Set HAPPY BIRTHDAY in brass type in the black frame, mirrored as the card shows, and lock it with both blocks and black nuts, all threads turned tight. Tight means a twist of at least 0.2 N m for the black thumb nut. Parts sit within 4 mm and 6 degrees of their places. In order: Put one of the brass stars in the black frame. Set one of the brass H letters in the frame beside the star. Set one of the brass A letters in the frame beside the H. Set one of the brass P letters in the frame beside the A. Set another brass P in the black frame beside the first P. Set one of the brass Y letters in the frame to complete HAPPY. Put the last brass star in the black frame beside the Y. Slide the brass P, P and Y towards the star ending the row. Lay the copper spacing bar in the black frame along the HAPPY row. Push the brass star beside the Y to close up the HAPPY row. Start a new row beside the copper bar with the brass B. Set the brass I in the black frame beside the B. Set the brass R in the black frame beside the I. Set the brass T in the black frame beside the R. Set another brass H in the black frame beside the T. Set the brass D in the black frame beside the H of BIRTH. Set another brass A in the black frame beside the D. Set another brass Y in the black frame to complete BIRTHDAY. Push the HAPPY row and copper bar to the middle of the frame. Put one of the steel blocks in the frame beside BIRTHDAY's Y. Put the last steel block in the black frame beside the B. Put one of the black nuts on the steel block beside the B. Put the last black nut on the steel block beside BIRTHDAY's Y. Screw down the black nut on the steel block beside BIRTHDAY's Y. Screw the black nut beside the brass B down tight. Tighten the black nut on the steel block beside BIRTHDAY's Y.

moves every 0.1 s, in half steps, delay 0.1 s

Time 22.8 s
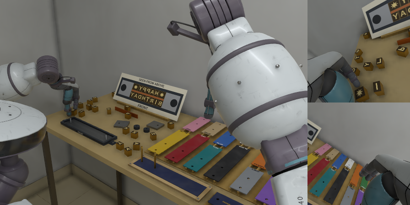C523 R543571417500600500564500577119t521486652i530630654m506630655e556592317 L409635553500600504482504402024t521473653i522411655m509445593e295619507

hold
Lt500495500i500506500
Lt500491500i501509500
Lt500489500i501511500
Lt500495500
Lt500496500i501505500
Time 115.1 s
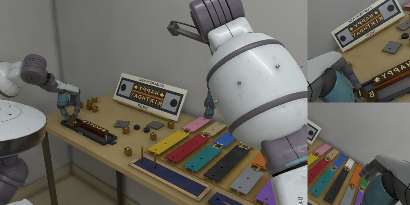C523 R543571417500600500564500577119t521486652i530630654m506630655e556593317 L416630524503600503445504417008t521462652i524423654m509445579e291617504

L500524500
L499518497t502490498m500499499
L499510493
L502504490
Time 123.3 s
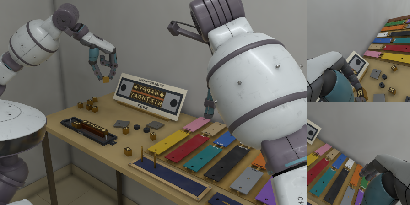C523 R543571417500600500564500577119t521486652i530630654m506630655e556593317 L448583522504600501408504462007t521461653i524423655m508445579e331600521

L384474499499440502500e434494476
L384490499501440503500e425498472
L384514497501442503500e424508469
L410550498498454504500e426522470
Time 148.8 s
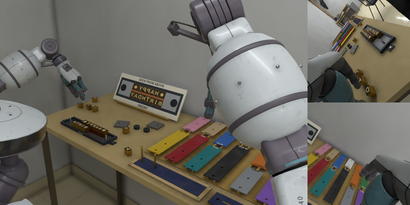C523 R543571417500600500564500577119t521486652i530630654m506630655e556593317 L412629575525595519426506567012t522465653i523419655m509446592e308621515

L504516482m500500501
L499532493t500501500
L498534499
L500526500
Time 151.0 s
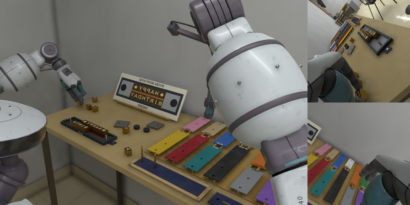C523 R543571417500600500564500577119t521486652i530630654m506630655e556593317 L413629572524595519426506567007t522462653i524423655m509446585e307621515

L505452465500468500500m500500496
L506464445500446500500
L509474429500432500500
L513486420500426500500m500499498
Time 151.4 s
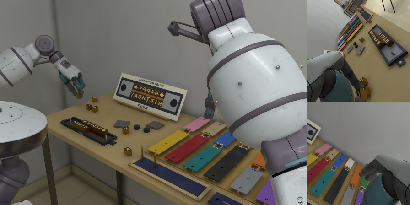C523 R543571417500600500564500577119t521486652i530630654m506630655e556593317 L413620564517595525409505542007t522462653i524423655m509446580e297619509

L515494421501426498500
L514498423501428498500e465492475
L513498424501428498500e487488490
L513504424501426498500e507488503
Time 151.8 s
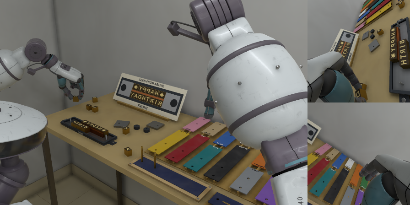C523 R543571417500600500564500577119t521486652i530630654m506630655e556593317 L415619547501595531401505488008t522462653i523423655m509445579e291617504

L515518425498426499500e526488519
L516528428498428499500e544486529
L513532433500432500500e557484538
L511530443501442503500e563484540
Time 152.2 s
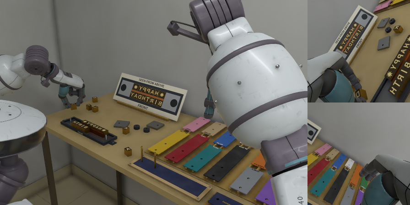C523 R543571417500600500564500577119t521486652i530630654m506630655e556593317 L417622533487595528418506444008t522462653i523423655m509445579e295615507

L509526458499456502500e555486532
L506518474499472502500
L501508487499488502500
hold
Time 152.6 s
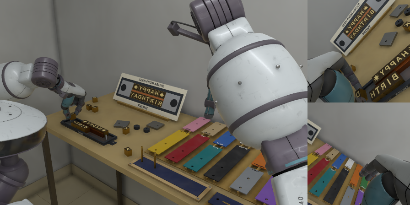C523 R543571417500600500564500577119t521486652i530630654m506630655e556593317 L418628523479595523442507419008t522462653i523423655m509445579e307613514

hold
hold
L500512500502498501500
L500522500505498503500
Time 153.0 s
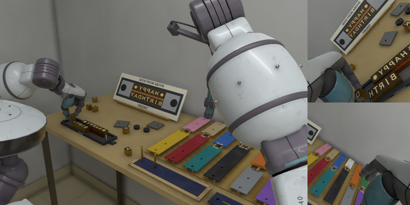C523 R543571417500600500564500577119t521486652i530630654m506630655e556593317 L418629523478595523442506418008t522462653i523423655m509445579e307613514

L500526500
L500524500
L499518497
L499510493
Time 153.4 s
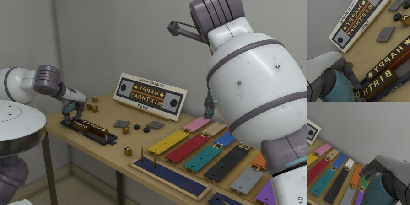C523 R543571417500600500564500577119t521486652i530630654m506630655e556593317 L418634523477594524443507418008t522462653i523423655m509445579e306615514

L502504490
L507502490
L515500487
L518500484
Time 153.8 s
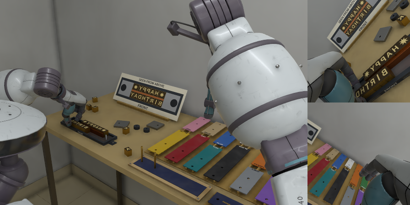C523 R543571417500600500564500577119t521486652i530630654m506630655e556593317 L418634521477594524443507418008t521462653i523423655m509445579e307615514

L516500485
L511502492
hold
hold
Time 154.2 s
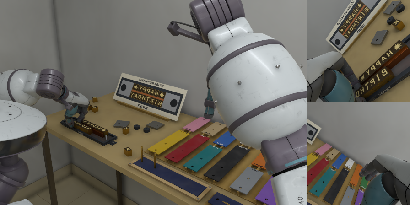C523 R543571417500600500564500577119t521486652i530630654m506630655e556593317 L421634519477594524443507418007t521462653i523423655m509445579e311614516

hold
L501502498502500501500t501495499i501506499
Lt501500500i500500501
L501502498501500503500t500501500i500499500
hold
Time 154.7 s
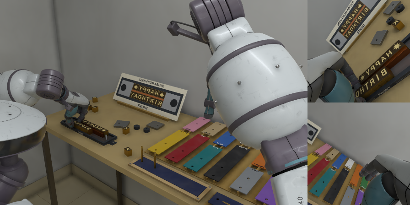C523 R543571417500600500564500577119t521486652i530630654m506630655e556593317 L421635518477594525443508418009t521462653i523421656m509445579e312614517

L500500500t500501500i500500499
L500494500t500501500i500499500
L500484500t500505500i499495500m500500501
L500474500t500506500i499494499m500500502e504484500
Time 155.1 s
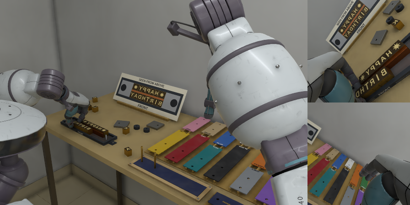C523 R543571417500600500564500577119t521486652i530630654m506630655e556593317 L421633518476594525443508418013t521465653i523419655m509445579e313614517

L500464500t501504500i500496499m500502509
L504458497502502501500i500499500m500502510
L520458485502516501500m500501509
L538462471503534504500m500500503
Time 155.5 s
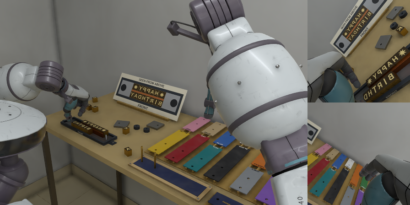C523 R543571417500600500564500577119t521486652i530630654m506630655e556593317 L423625517477593527439508421017t522468653i523415655m509447589e315610517

L557474454505554504500m500499503e522488506
L568488444506566505500e520492505
L574498440507570503500e518500508
L574504440507572503500m500500501e520510509
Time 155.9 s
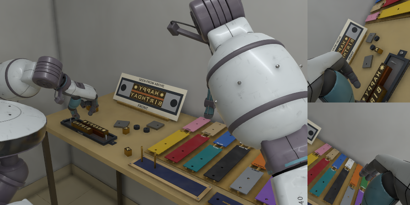C523 R543571416500600500564500577119t521486652i530630654m506630655e556593317 L437621506488591540410508456018t522469653i523415655m509446592e320608519

L574506440508572502500e520512509
L574504440507572499500e520514509
L572506441507574499500e522520510
L573508443505574498500e525522512
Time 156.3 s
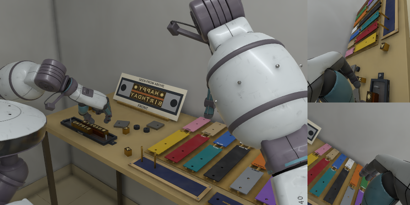C523 R543571416500600500564500577119t521486652i530630654m506630655e556592317 L454622493511588547401507509017t522469653i523415655m509446592e326610522

L575510444506572496500e535524514
L574512446507570494500e542526515
L568520450505568494500e542536515
L561528455503562495500e542536513
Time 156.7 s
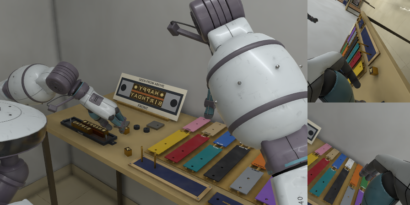C523 R543571417500600500564500577119t521486652i530630654m506630655e556593317 L470624480536585540419507558017t522469653i523415655m509446592e336616525

L548528467503548495500
L535520477502534496500
L518512486499518497500
L505504494
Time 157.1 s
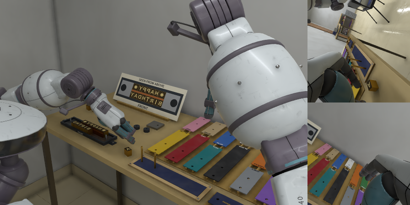C523 R543571417500600500564500577119t521486652i530630654m506630655e556593317 L478628474547583530437508577018t522469653i523415655m509446592e342621526

hold
hold
L500504482502500501500
L498510466503500499500
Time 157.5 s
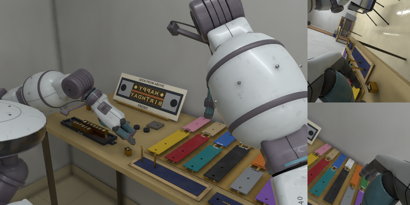C523 R543571417500600500564500577119t521486652i530630654m506630655e556593317 L478629472547583530437508577018t522469653i523415655m509446592e343621527

L499522473
L500534491
L500532500
L499520502
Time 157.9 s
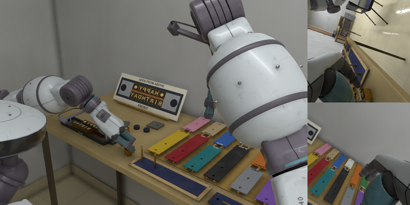C523 R543571417500600500564500577119t521486652i530630654m506630655e556593317 L478634469548583530437508577018t522469653i523415655m509446592e343623527

L500508500
hold
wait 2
Lt500497500i501504500
Lt500494500i501506500
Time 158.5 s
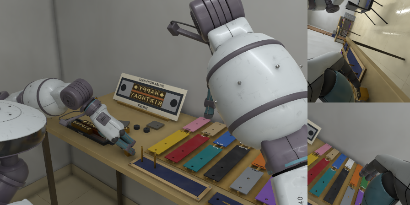C523 R543571417500600500564500577119t521486652i530630654m506630655e556593317 L478635469548582530437508577017t522468653i523415655m509446592e343624527

Lt500491500
Lt500497500i500505500
Lt500501500i500505500
Lt500498499i500505498
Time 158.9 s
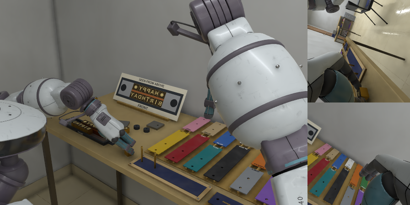C523 R543571417500600500564500577119t521486652i530630654m506630655e556593317 L478635469548582530437508577008t522462653i524420655m509446592e343624527

Lt500492498i501507497m500500497
Lt501488497i501509497m500501496
L500492500m500500496
L500476500m500500496e502484501
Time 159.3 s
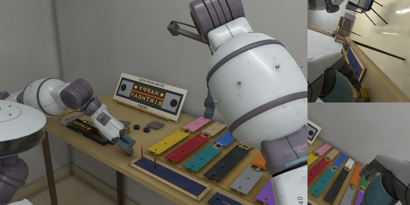C523 R543571417500600500564500577119t521486652i530630654m506630655e556593317 L478635469548583530437508577007t522462653i524423654m509447589e343624527

L500458500i502510497m500500496e506474501
L500446500m500500496e511470501
L489444508500506500500m500500496
L468448525500518500500
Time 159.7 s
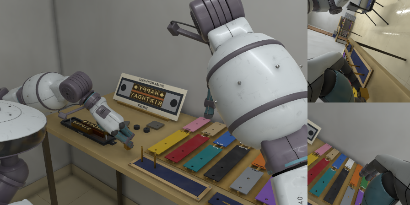C523 R543571417500600500564500577119t521486652i530630654m506630655e556593317 L477626469548582530438508578007t522462653i524423654m509446584e343619527

L448454546500530500500m500500496
L428466564500542500500
L417478574499548502500e439534485
L415484578499550502500m500498499e449526485
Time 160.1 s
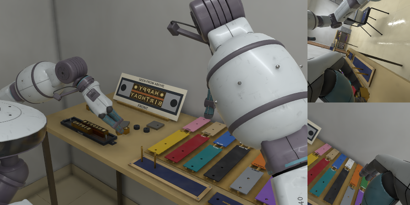C523 R543571417500600500564500577119t521486652i530630654m506630655e556593317 L467618478553582520455508589007t522462653i524423654m509446580e334622525

L416486576499550502500e461520489
L416486576499550502500e481516493
L417488578499550502500e495512497
L417490578501550503500e504508502
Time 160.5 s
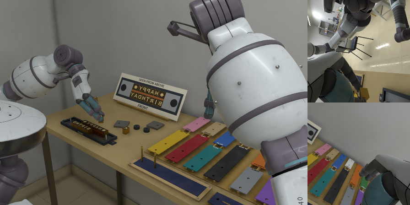C523 R543571417500600500564500577119t521486652i530630654m506630655e556593317 L447614496557582496495508600008t522462653i524423654m509444579e325628522

L418494577501550503500e515504505
L418498577500550504500e519502507
L434500562502542505500e519498507
L461502537503526504500
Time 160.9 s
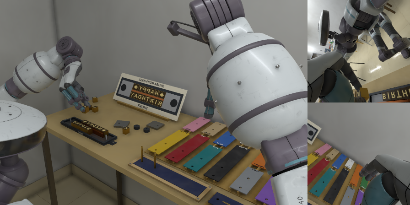C523 R543571417500600500564500577119t521486652i530630654m506630655e556593317 L430612511552582475531509595008t522462653i524423654m509444579e327629523

L480504519503514504500
L487506514501508503500e502492501
L487504514501508503500e496486498
L485504513501508503500e488478497
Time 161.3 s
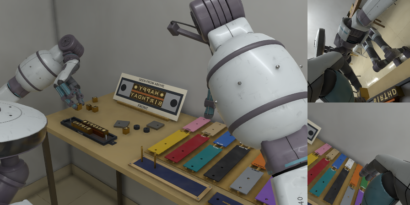C523 R543571417500600500564500577119t521486652i530630654m506630655e556593317 L425613516549582470541508591008t522462653i524423654m509444579e327627523

L486502511501508503500e483460494
L488502512502508501500e474448490
L487500514502508501500e473440487
L485504513500510500500e475436486
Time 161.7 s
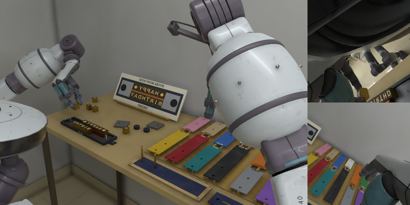C523 R543571417500600500564500577119t521486652i530630654m506630655e556593317 L422614518546583468547508588008t522462653i524423654m509444579e323617521

Re498494495 L487502514500510500500e477428483
Re499496493 L484506515500508500500e476428480
L480522515500508500500e473434477
L478544519502510501500e480436477
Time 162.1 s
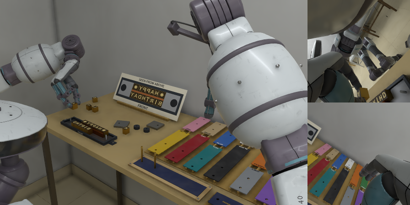C523 R543571416500600500564500577119t521486652i530630654m506630655e556593317 L419615521544583464553509584008t522462653i524423654m509444579e318602517

L479552521502512501500e485446480
L488550512e491484491
L495542502e493518501
L497526501t502489497i501509498m500500499e497524505
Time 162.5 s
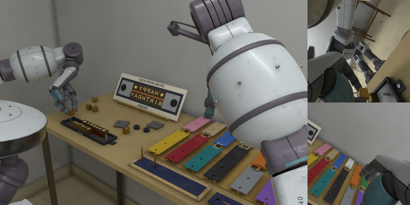C523 R543571416500600500564500577119t521486652i530630654m506630655e556593317 L415625524541583462558508581008t522462653i524423654m509444579e316598515

L499508502e499508502
hold
hold
hold
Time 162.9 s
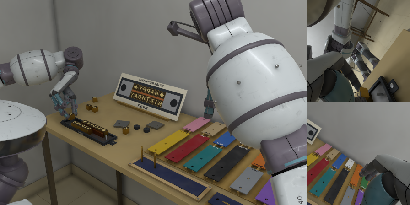C523 R543571417500600500564500577119t521486652i530630654m506630655e556593317 L415628525541583462558508581008t522461652i524422655m509444578e315599516

L500502500
L503512499499502497500e502518505
L504522500497504496500e503530508
L502530501497504496500e503530508
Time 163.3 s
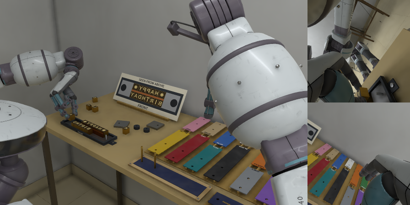C523 R543571416500600500564500577119t521486652i530630654m506630655e556593317 L416629524541582461559508580008t522461652i524422655m509444578e316602517

L500526500e498522504
L497518496e495520502
L498508495e496514500
L502504492e497512501
